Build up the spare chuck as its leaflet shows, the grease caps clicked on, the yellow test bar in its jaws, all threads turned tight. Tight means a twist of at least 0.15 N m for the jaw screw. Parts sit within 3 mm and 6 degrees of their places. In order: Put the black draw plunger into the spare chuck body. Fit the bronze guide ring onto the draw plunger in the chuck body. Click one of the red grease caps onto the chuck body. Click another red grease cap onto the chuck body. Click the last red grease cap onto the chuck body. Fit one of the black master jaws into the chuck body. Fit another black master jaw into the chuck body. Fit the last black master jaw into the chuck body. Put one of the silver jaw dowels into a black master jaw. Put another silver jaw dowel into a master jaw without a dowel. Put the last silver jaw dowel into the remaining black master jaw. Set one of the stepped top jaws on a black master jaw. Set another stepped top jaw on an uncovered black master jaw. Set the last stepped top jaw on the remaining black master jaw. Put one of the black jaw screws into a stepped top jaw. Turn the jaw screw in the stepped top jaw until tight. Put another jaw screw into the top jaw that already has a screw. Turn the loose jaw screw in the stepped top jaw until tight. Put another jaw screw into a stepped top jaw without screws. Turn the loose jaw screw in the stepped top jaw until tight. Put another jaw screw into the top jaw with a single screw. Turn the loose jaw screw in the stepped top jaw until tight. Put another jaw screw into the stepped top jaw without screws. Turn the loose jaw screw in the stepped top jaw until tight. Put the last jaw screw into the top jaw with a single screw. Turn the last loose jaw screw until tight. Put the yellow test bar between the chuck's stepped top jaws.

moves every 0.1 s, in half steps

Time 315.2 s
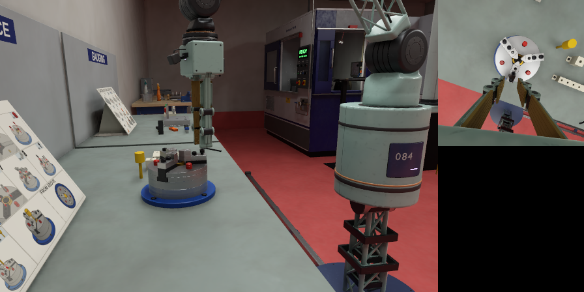C513 R489538446500600500457500590046e553357472

R464490499500428500540
R460496499500424500540
R458498498500424500540
R460500497500424500540
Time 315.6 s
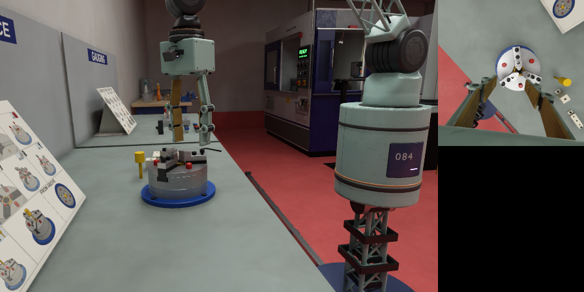C513 R481536446501600500416501555092e550360473

R458502496499424502540
R460506497499424502540
R460508497499426502540
R465514497501436503540
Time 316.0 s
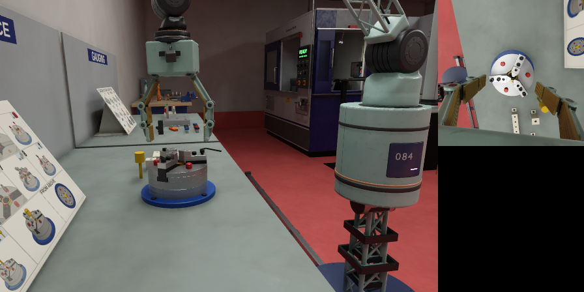C513 R473538445501600500400501503149e545364473

R473522498501448503534
R486538499499470502500
R493550502
R499550502
